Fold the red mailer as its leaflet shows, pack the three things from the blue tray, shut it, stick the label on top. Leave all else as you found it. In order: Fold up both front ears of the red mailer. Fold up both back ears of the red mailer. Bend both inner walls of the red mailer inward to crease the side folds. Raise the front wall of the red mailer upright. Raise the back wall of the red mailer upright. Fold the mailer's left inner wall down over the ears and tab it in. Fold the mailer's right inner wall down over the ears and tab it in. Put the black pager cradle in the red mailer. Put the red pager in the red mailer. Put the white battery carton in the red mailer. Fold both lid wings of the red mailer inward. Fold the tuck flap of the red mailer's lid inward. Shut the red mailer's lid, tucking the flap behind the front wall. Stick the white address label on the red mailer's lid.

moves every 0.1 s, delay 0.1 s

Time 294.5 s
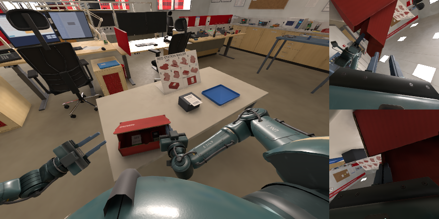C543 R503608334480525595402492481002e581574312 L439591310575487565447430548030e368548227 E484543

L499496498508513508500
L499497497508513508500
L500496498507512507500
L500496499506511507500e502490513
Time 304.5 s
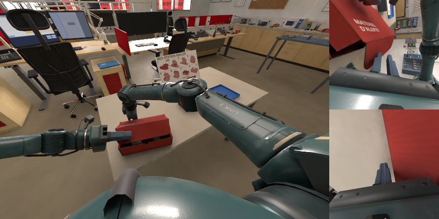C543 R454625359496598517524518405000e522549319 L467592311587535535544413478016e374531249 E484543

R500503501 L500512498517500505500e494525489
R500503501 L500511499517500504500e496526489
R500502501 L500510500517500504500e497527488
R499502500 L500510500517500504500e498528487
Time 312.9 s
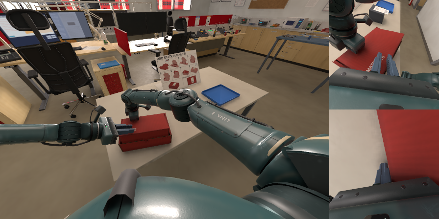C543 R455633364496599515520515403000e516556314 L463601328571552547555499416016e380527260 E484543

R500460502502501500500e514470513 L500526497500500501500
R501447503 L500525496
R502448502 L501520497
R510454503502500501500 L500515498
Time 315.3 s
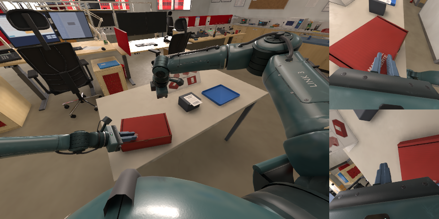C543 R493588369491590543517544412000e567522323 L463614327571553547555500417016e380541261 E484543

R512508481518498504500 L504473526
R511508480517499504500 L506490541e527481529
R510509481517499504500 L506499550
R510508481518498504500 L505501548
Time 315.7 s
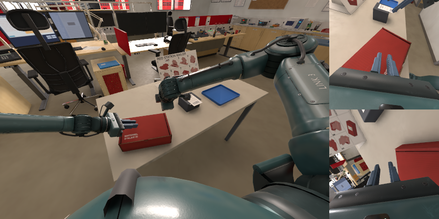C543 R498592360485575565516566427029e575523321 L465605341571553546555500416016e388528269 E484543

R510507481518498504500 L503499529
R510507481517499504500
R509506481517498504500 L499500500
R510506482517498504500
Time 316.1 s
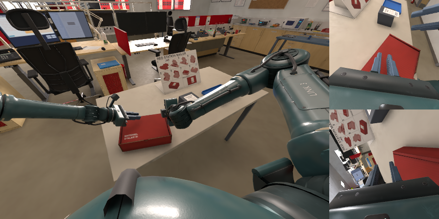C543 R502595352479554582513584448030e579530321 L466605351571553546555500416016e398526278 E484543

R512506486515498504500e509529498 Le499502500
R513505490512498503500e517531493
R518504495510497502500e527528486
R524504502509496502500e537521479
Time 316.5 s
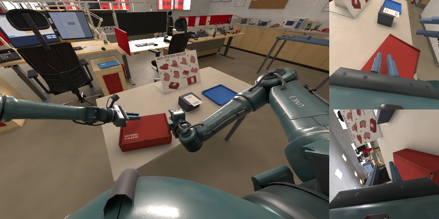C543 R508598346474535590509594467030e584543320 L466605351571553546555500416016e397527278 E484543

R531504514504495501500e551510468
R536503524500495499500e556501460
R539502530497494498500
R539502532496494498500
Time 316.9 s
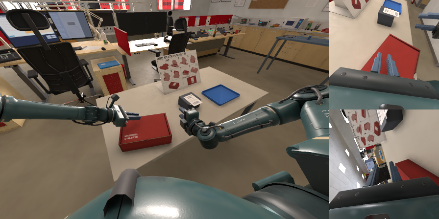C543 R523599353468530590511595472030e604548307 L466605351571553547555500416016e397527278 E484543

R539502533495494499500
R539502532495494499500
R539501531496494498500
R539502531496494498500
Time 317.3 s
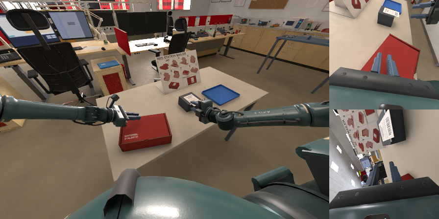C543 R540600368461537584516593467030e618543292 L466605351571553547555500416016e397527278 E484543

R539502532495494499500
R536503530495495499500
R523507518495496498500
R510510506496498497500
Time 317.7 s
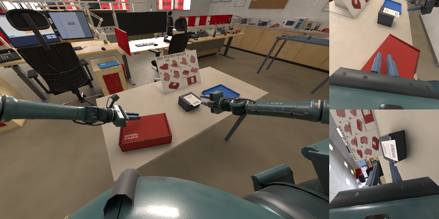C543 R557601382455544578522590462030e622541286 L466605351571553547555500416016e397527278 E484543

R503507501498500498500
hold
hold
hold
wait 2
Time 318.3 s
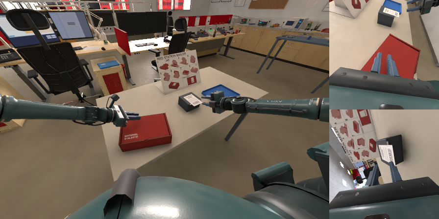C543 R558603382455547576524588460030e621540287 L466605351571553547555500416016e397527278 E484543

hold
R500500499
hold
R500500500
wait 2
R499504501502500501500
R499509503504500503500
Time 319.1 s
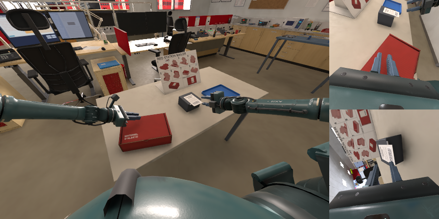C543 R558603382455547576524588460030e621540287 L466605351571553547555500416016e397527278 E484543

R501511503505500503500e499516499
R500510503506500503500
R499509503506500503500
R499514504507499504500
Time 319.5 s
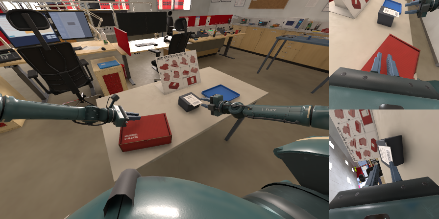C543 R558608383454539580520592466030e621548287 L466605351571553547555500416016e397527278 E484543

R498519507510499505500
R495520510509499506500
R490513514507500505500
R490507515504500502500
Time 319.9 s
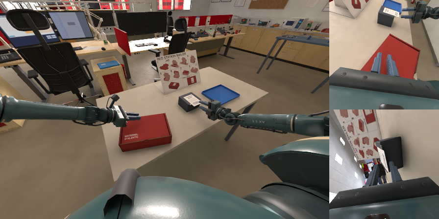C543 R557615387450525583513597478030e617557290 L466605351571553547555500416016e397527278 E484543

R492503513
R495500509
hold
hold
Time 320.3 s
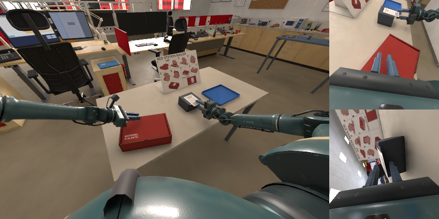C543 R553617392450521584511598482030e613561294 L466605351571553547555500416016e397527278 E484543

R500500500
hold
R500500500500500500496
hold
R500500500500500500496
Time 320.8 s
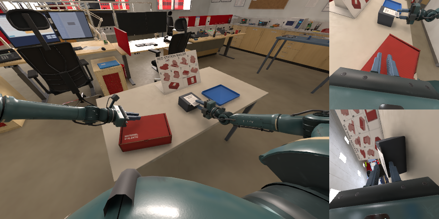C543 R553617392450521584511598482028e613561294 L466605351571553547555500416016e397527278 E484543

R500500500500500500496
R500500500500500500496
R500500500500500500496
R500500500500500500496
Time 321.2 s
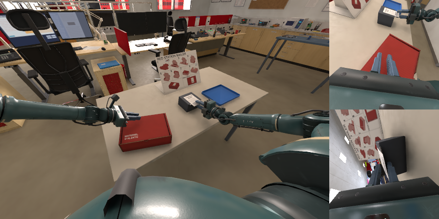C543 R553617392450521584511598482018e613561294 L466605351571553547555500416016e397527278 E484543

R500500500500500500496
R500500500500500500496
R500500500500500500496
R500500500500500500497
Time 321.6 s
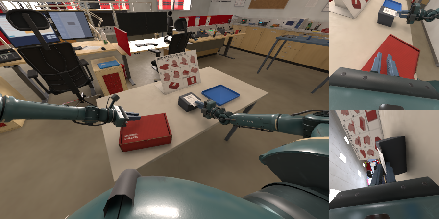C543 R553617392450521584511598482010e613561294 L466605351571553547555500416016e397527278 E484543

hold
R500500500500500500497
hold
R500502500500500500500
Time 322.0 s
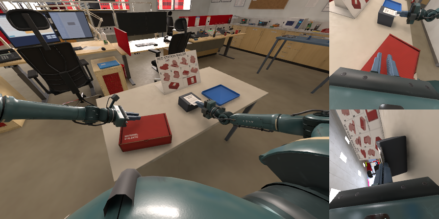C543 R553616392450521584510598482000e613561295 L466605351571553547555500416016e397527278 E484543

hold
hold
hold
hold
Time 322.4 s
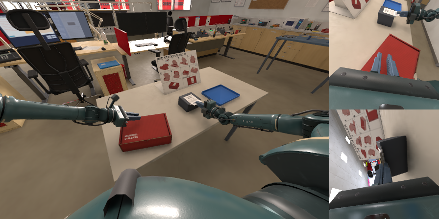C543 R553616392450520584510598483000e613561295 L466605351571553547555500416016e397527278 E484543

hold
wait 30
R500498500
R499490502
R498480503
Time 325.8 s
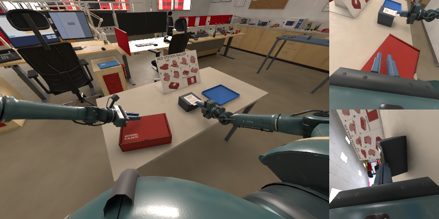C543 R553616392450520584510598482000e613561294 L466605351571553547555500416016e397527278 E484543

R497474505 L500500500
R496473504
R495472501
R490476494500501500500
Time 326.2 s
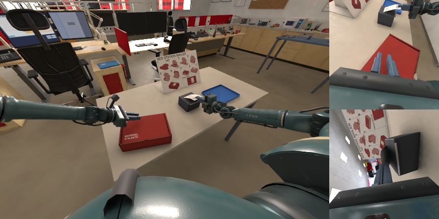C543 R551606394450521584511598482000e615557293 L466605351571553547555500416016e397527278 E484543

R478483485501503501500
R470492477501504501500
R465495473501505500500
R461494470502506500500
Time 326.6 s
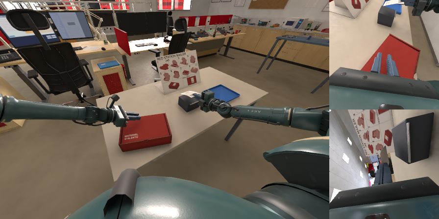C543 R543598388453520586509598483000e616554292 L466606351571553547555500416016e397527278 E484543

R459495468501506500500
R459495468501505500500e484509517
R459494469502505500500e479512520
R460494470502505500500e475516520
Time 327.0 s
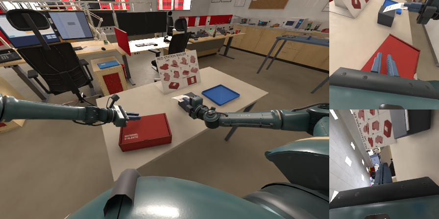C543 R525595374460518590507598484000e611556298 L466605351571553547555500416016e397527278 E484543

R462495470501505501500e471518520
R463496472501505501500
R465499473502505500500
R466500473502505500500
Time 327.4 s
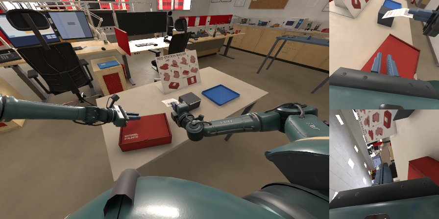C543 R508593360467516593505599485000e599564307 L466605351571553547555500416016e397527278 E484543

R469503476501504501500
R472505479501503501500e464519508
R475506481501503500500
R475507481501504500500
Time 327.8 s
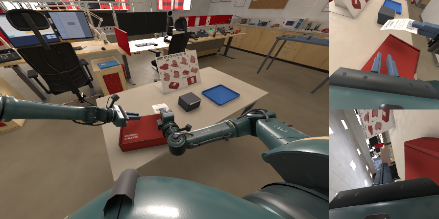C543 R494594349473514595504599486000e582575312 L466605351571553547555500416016e397527278 E484543

R470513477501504500500
R468519475502504501500
R477521482502503501500e467518492
R489520492502501500500
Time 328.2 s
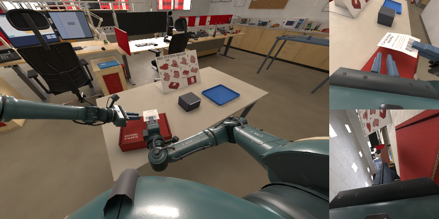C543 R481600339479512597502599488000e564585310 L466605351571553547555500416016e397527278 E484543

R497513498
hold
R500500500
hold
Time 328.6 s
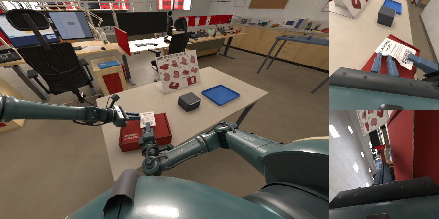C543 R479606337480510598502599490000e560588308 L466605351571553547555500416016e397527278 E484543

hold
hold
hold
hold
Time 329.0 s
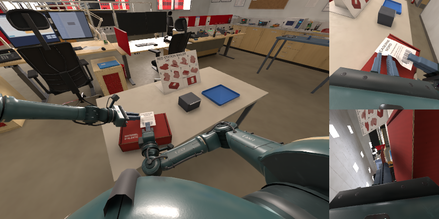C543 R479606337480511597502599490000e560588308 L466605351571553547555500416016e397527278 E484543

R501500501
hold
hold
hold
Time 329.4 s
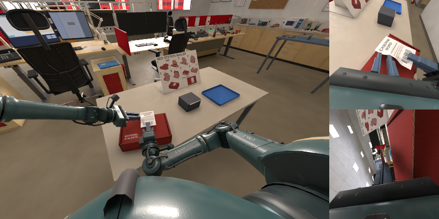C543 R479606337480511597502599490000e560588308 L466605351571553547555500416016e397527278 E484543

R500506497 L500499500
R501512495 L503500501
R501512494 L515507503
R501510494 L527514505
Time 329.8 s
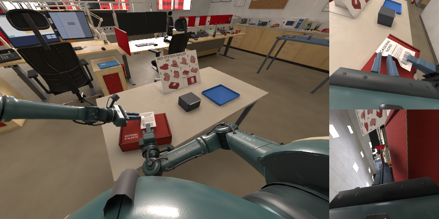C543 R479608336480510597502599490000e560589307 L466605351571553547555500416016e398527278 E484543

R501509495 L523517504
R501508496 L513517503
R500504497 L506514501
R500501499 L502511500
